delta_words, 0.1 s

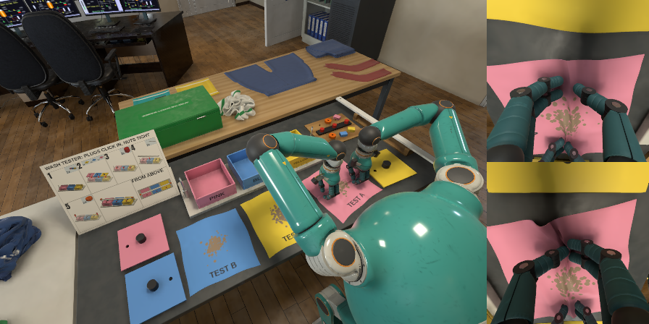R 402 835 682, 1 100 -1, 42 -1 -91, 0, tips 0 -7 142, 12 7 144, -12 8 144. L 264 833 617, 0 100 0, -42 0 91, 14, tips 0 17 145, 12 -15 146, -12 -15 146. Base. Camera 850, -6 71 70, 100 9 0

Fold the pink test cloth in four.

R right 0 open 2t500497502i500503502m500502502 L down 2 tipaway 0 close 14t500484494i500512496m500512496
